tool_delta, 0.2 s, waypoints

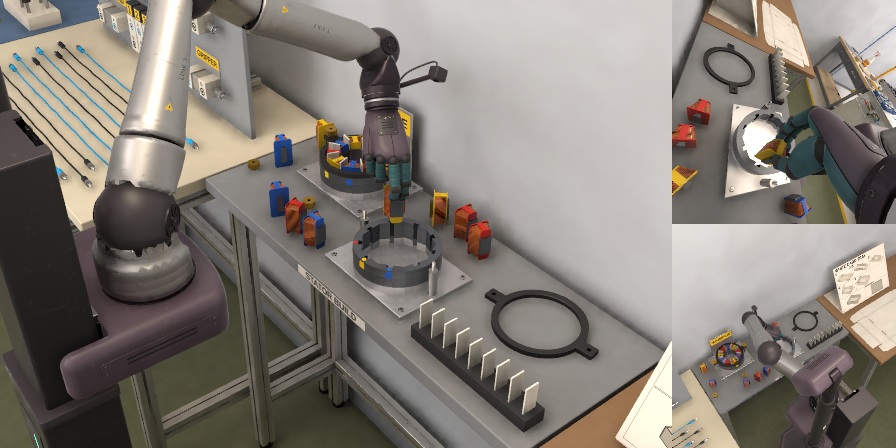R 83 812 1231, 0 100 0, 12 0 -99, 20, tips 16 28 124, 24 63 126, 7 63 125, -10 42 56, -22 41 51. Base. Camera 1806, -1 58 81, 100 2 0

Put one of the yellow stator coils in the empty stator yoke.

R496500516499500500485t501520494i498489497m500491497r500499500l500500500 B500500500
